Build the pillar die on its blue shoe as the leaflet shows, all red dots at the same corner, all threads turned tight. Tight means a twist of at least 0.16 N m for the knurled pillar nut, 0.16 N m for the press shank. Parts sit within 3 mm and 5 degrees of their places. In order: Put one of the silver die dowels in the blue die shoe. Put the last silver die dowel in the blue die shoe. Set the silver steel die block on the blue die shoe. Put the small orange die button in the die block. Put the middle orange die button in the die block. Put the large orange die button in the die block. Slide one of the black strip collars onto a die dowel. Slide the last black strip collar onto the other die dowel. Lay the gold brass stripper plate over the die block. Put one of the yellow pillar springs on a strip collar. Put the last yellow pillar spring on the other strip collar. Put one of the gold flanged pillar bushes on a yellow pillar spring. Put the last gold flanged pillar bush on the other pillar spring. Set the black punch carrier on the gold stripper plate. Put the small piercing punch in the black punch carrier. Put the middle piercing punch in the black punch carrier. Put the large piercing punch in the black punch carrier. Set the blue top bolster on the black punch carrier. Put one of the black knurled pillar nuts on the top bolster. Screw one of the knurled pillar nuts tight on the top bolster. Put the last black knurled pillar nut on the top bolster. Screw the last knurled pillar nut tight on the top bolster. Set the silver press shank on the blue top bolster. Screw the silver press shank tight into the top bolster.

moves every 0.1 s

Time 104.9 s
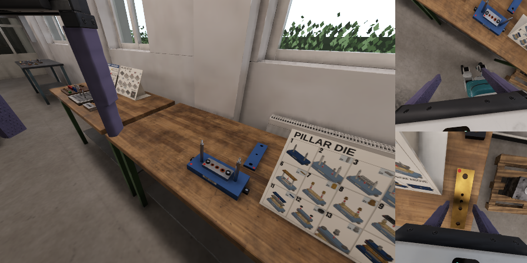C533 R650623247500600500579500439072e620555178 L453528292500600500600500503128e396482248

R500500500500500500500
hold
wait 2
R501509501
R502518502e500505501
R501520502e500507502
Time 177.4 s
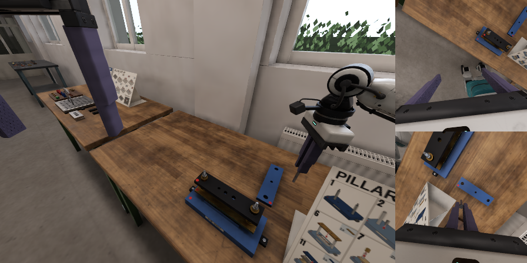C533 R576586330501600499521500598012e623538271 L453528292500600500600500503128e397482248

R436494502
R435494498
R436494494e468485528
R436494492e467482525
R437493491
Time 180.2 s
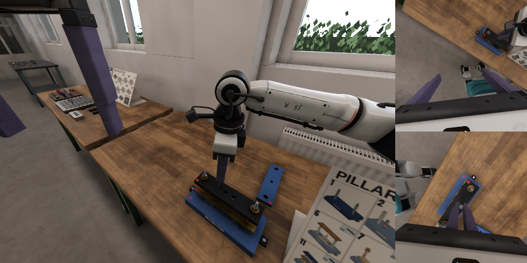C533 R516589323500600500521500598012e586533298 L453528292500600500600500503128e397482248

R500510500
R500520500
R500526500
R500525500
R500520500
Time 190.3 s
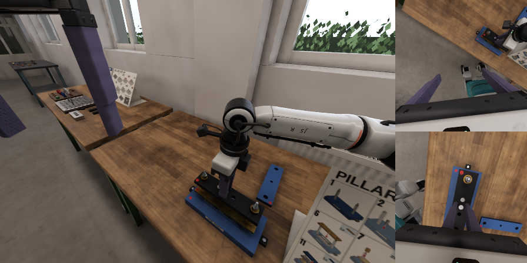C533 R521603320500600500557500582023e592539296 L453528292500600500600500503128e397482248

R502491501
R506483502
R515480506500499500500
R526481510500497500500
R540487514500496500500
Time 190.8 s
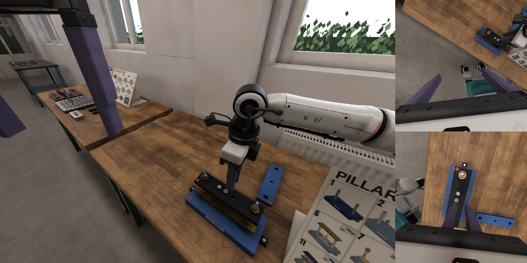C533 R527595322500600500555500584023e597535294 L453528292500600500600500503128e397482248

R551493518500495500500
R557498521500495500500
R559500521500494499500
R560501517500494499500
R560501513500494499500
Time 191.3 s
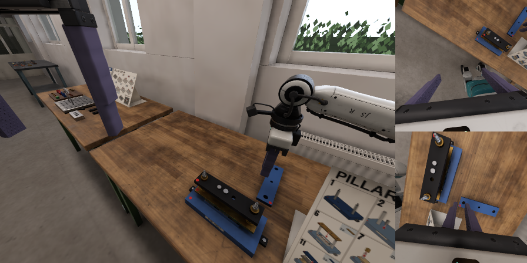C533 R558593333500600500546500589023e613537282 L453528292500600500600500503128e396482248

R561501507500494500500e524500475
R562501500500494500503e524499472
R562500492501494499500
R560500485501493499500
R558500478500494499500
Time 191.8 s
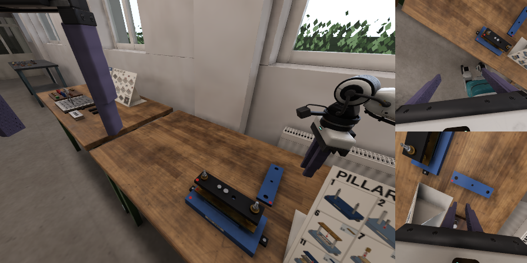C533 R591593331499600501535500594026e626538266 L453527292500600500600500503128e397482248

R556502473499494499500
R554501469500494499500
R552501468500495500500
R549505469500495500500
R544510472499495499500
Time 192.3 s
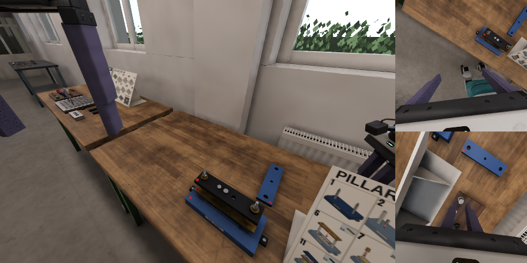C533 R621594315499600501525499597026e636540242 L453527292500600500600500503128e397482248

R533516479499496499500
R521521486
R511523493500499500500
R504521498
R501515499
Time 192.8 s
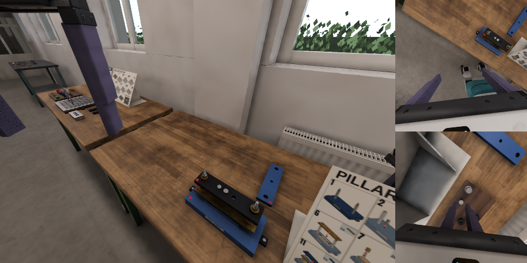C533 R631605309500600500521500598026e637541234 L453527292500600500600500503128e397482248

R500509500
hold
hold
hold
R499508500
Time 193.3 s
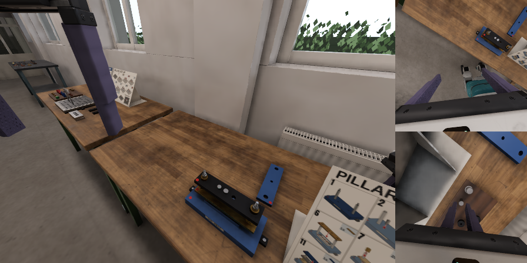C533 R631607309500600500521500598026e637541233 L453527292500600500600500503128e397482248

R499516501
R499519501
R500516500500500500474
R500509500
R500503500
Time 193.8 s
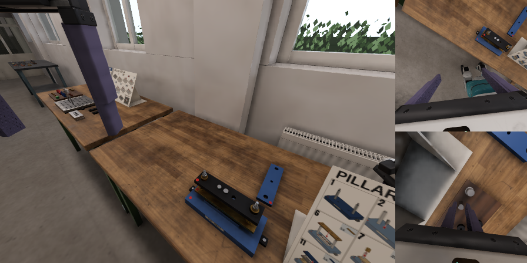C533 R631615309500600500521500598026e637542234 L453527292500600500600500503128e397482248

hold
hold
hold
R500498500
R500491500
R500482500
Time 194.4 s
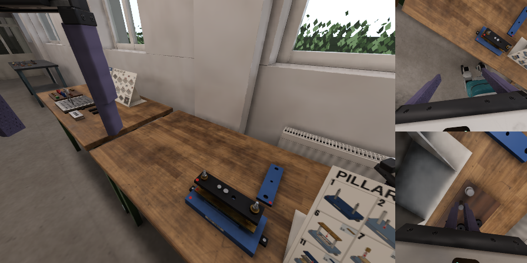C533 R631612309500600500521500598016e637542234 L453527292500600500600500503128e397482248

R498472501
R494466503
R487466508
R478469514499501500500
R466475521499502500500e494494530
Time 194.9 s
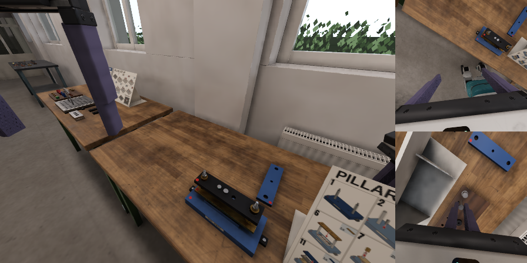C533 R623595313500600500522500598016e636541239 L453528292500600500600500503128e397482248

R456482527500502500500e491492536
R450488531500502500500e488494540
R447492532500502500500e484494544
R444492529500502500500
R442492524501502500500
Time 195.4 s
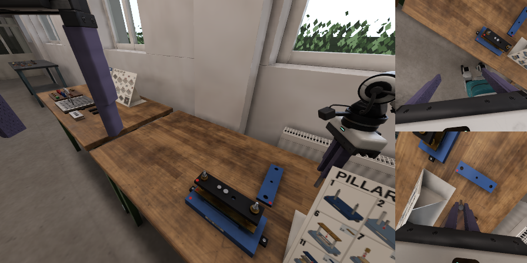C533 R595590329501600499526501597016e629537261 L453528292500600500600500503128e396482248

R439492517501502500500
R438491509501502501500
R438491500500502501500
R438492493500502501500e477490525
R439492485500502500500e478490522
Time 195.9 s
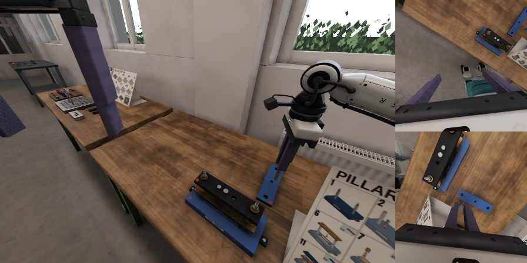C533 R561585330501600500530500595016e616533279 L453527292500600500600500503128e397482248

R441492479500502500500
R442492476500502501500
R444493476500502501500
R452493479
R461495483500501501500
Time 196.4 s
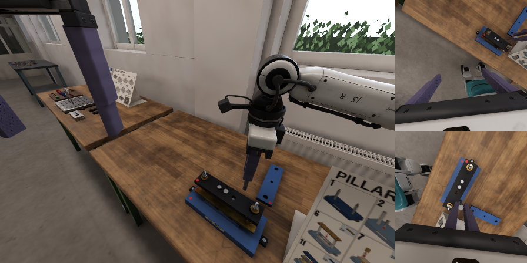C533 R534582319501600500533499595016e602530290 L453528292500600500600500503128e397482248

R475499488
R486504494
R494506498
R499506500
R501505500
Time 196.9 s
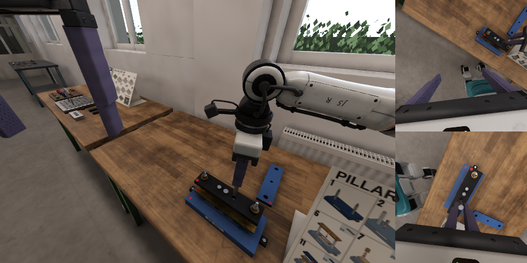C533 R526584315500600500533500594016e597530293 L453528292500600500600500503128e397482248

R501503500
R500501500
hold
hold
R499505500
R499509500
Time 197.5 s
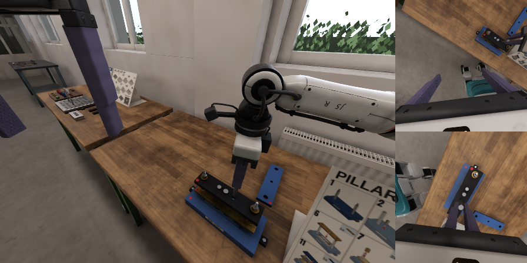C533 R526585315500600500533500594016e597531293 L453528292500600500600500503128e396482248

R499509500
R500507501
R500506500
R500505500
R500503500
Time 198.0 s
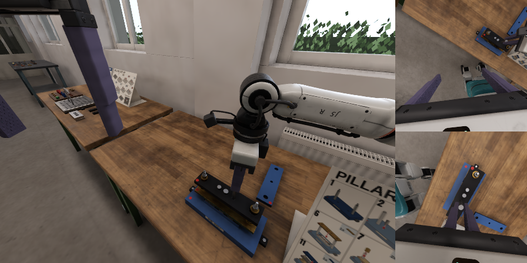C533 R526589315500600500533500594016e597533293 L453528292500600500600500503128e396482248

hold
hold
R500510500e500502500
R500520500e501506500
R500525500
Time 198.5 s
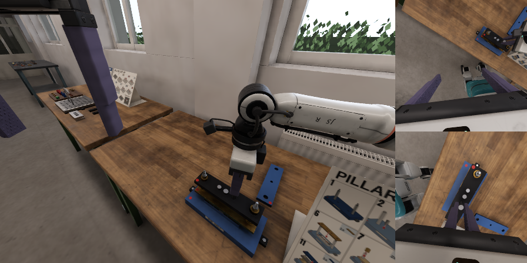C533 R526595315500600500533500594016e597534293 L453528292500600500600500503128e396482248

R500525500
R500520500
R500513500500500500510
R500505500500500500508
R500501500
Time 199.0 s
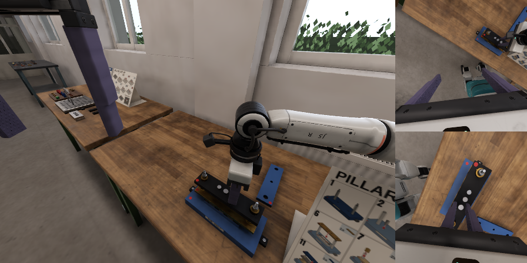C533 R526603315500600500533500594026e598539293 L453528292500600500600500503128e396482248

hold
R500499500
R502492501500499500500
R505485503500497500505
R511486507500492500500
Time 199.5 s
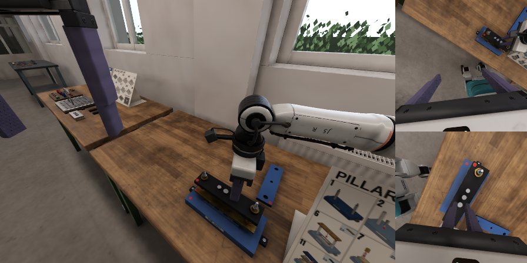C533 R528599316500600500530500595024e599537293 L453528292500600500600500503128e396482248

R519491513500487500514
R529501520500480500500
R538511525500473500517
R544519529500469499500
R546523531500467499510
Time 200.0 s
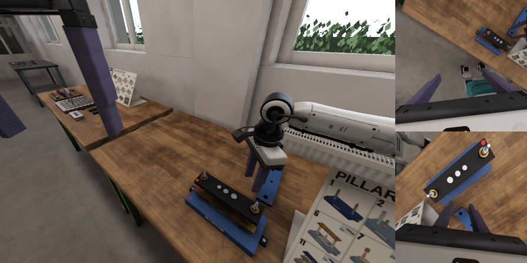C533 R544602327500600500490500600047e607540287 L453528292500600500600500503128e396482248

R547525531500466500500
R548524531500466500509
R546523531501467500500
R543522529501468499505
R536518524501473499500
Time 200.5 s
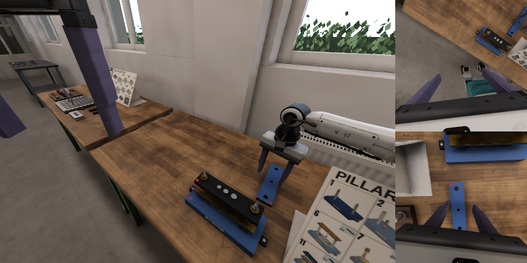C533 R569615344500600499434500575071e612545283 L453528292500600500600500503128e396482248

R527514518501480499500
R516512511501488499500
R507511505
R502509502500498500500
R500506501
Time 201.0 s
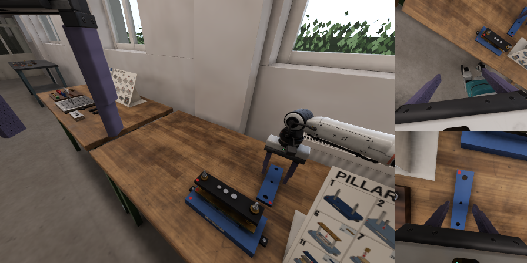C533 R577622350500600499420500560071e612548283 L453528292500600500600500503128e396482248

R499503501
R499501500
hold
hold
Re500494501
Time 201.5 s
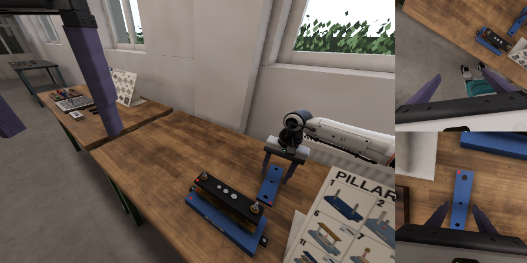C533 R577622350500600499420500560071e611548283 L453528292500600500600500503128e396482248

Re500489501
Re499486502
Re499483502
Re498482502 Le500501500
Re497483502
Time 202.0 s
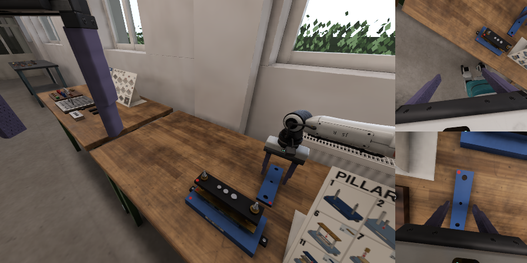C533 R577622350500600500420500560071e611540284 L453528292500600500600500503128e396482248

R500500500e496481502
Re495483503
hold
hold
hold
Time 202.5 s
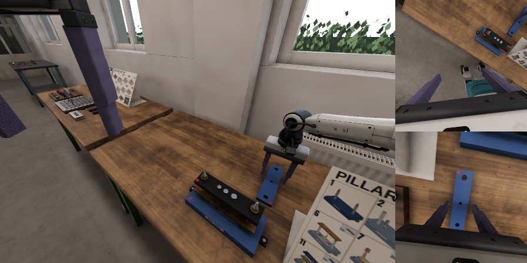C533 R577622350500600500420500560071e609534285 L453528292500600500600500503128e396482248

R501510499
R502520499501500500500
R502523500
R501519500500499500460e496505504
R500511500500499500460
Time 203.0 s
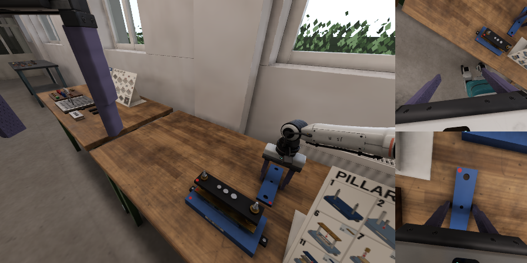C533 R578631349500600500420500560071e608537286 L453528292500600500600500503128e396482248

R499503500500500500460
R500500500500500500460
R500500500500500500490
R500500500500500500490
R500498500500500500490
R500490500
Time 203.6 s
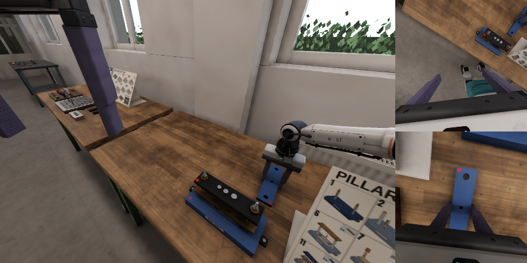C533 R578632349500600500420500559056e608537286 L453528292500600500600500503128e396482248

R499479499500501500500
R495462499501504500500
R489447496501507500500
R482446492501514500500
R473451487500521501500
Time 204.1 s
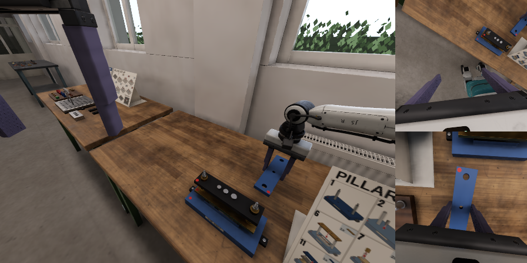C533 R572612346501600500431500572056e610529283 L453528292500600500600500503128e396482248

R463460480500529501500
R454464476500535500500e490475501
R450467473500538500500e486475503
R450469473500540501500e484476504
R450470472500540501500e481477505
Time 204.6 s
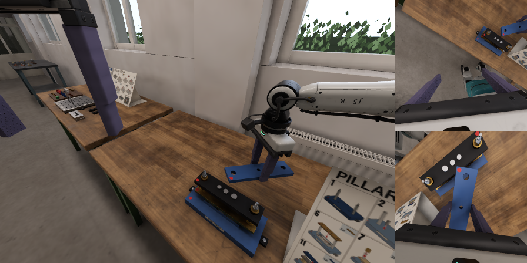C533 R548595333501600500494500600056e605517284 L453528292500600500600500503128e397482248

R450470473500540501500e477475505
R452473474500538501500e474475504
R455476476500535501500e473476503
R463483480500529501500e477482503
R473492486500521501500e482488503
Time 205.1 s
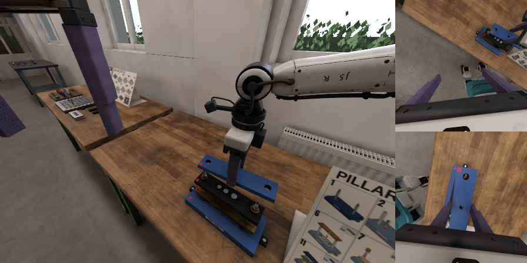C533 R526585321500600500552500585056e592505286 L453528292500600500600500503128e397482248

R485502492500512500500e489495503
R493508497500506500500e495501503
R498507499e499503502
R500503499e500501501
R500500499
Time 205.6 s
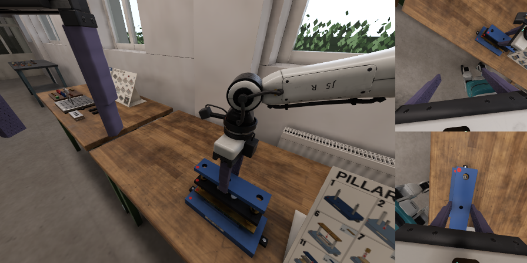C533 R522590319500600500562500578056e588505288 L453528292500600500600500503128e396482248

R500499500
hold
R500496500
hold
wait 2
R500502500
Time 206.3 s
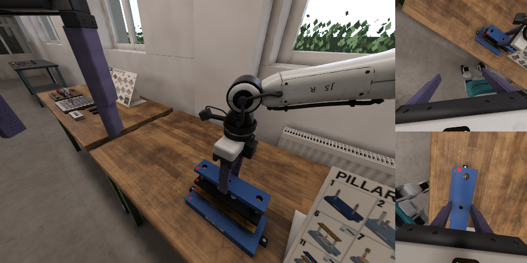C533 R522591319500600500562500578056e588505288 L453528292500600500600500503128e396482248

R500509499
R500511499
R499509499
R499507499
R499506499
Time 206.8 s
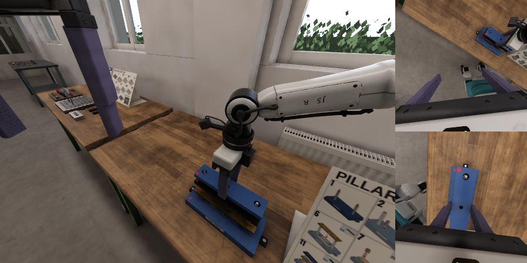C533 R522597319500600500562500578056e588508290 L453528292500600500600500503128e396482248

R500504499
R500502499
R500499500
hold
hold
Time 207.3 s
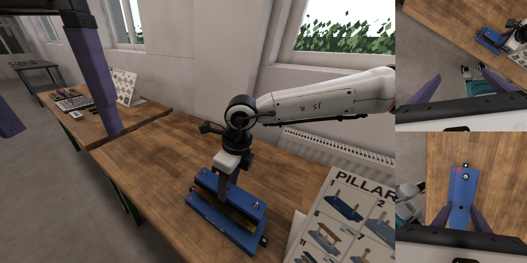C533 R522600319500600500562500578056e588510291 L453528292500600500600500503128e396482248

R500496499
R500500499500500500510
hold
hold
hold
R501499499
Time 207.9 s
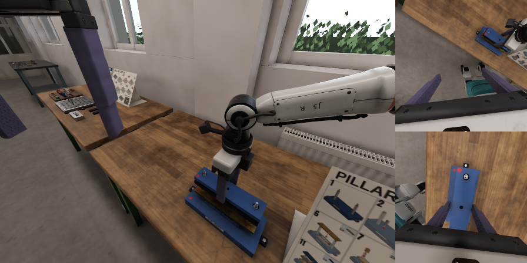C533 R522600319500600500562500578066e588510291 L453528292500600500600500503128e396482248

R501491500
R503482501
R509477504e507489491
R516476507500499500497
R526482512
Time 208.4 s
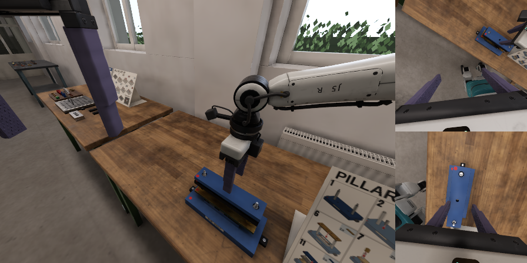C533 R527590321500600500561500579065e591506287 L453528292500600500600500503128e396482248

R535490516
R545500520
R552507523500500500496
R555511524500499500500e525514489
R555512524e521512489
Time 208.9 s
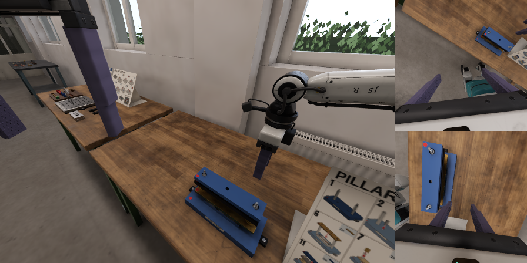C533 R553592333499600500561501579059e605511281 L453528292500600500600500503128e396482248

R556512522500499499500
R557512519500499499495
R558512515
R559512511501499499500
R560512505e518511484
